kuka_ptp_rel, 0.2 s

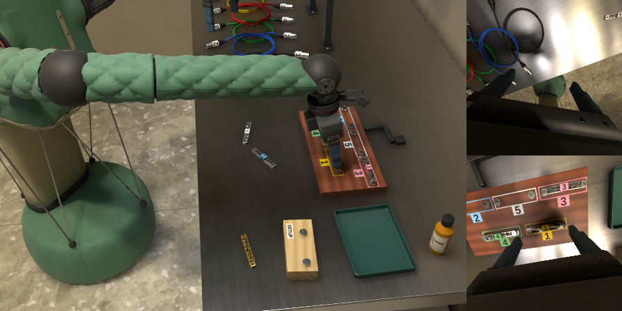R joints 110 10 -117 58 -62 72 2, 1020 20 62, 14 11 -98, 63 -78 0, 93. L joints 121 55 -96 121 115 -97 67, 600 230 196, 0 0 -100, 0 -100 0, 110. Torso joints 471. Camera 1335 -840 882, -42 60 -68, 85 52 -6

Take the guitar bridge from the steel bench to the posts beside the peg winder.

R: PTP_REL {A1 1.73, A2 3.95, A3 0.98, A4 7.51, A5 -0.83, A6 -0.49, A7 -3.03}
